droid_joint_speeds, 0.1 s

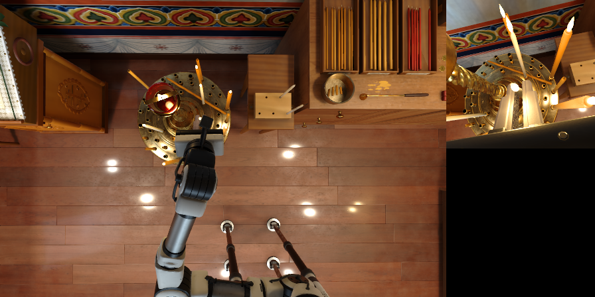R joints -81 97 58 99 92 83 -20, 764 253 479, 64 0 -77, -1 -100 -1, 7. Torso joints 664. Base. Camera 683 211 1173, 1 -2 -100, -4 -100 2

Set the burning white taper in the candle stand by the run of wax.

[-0.02, -0.03, 0.02, 0.05, 0.03, -0.02, -0.02, 0.99, 0.000, 0.000, 0.000, 0.00]
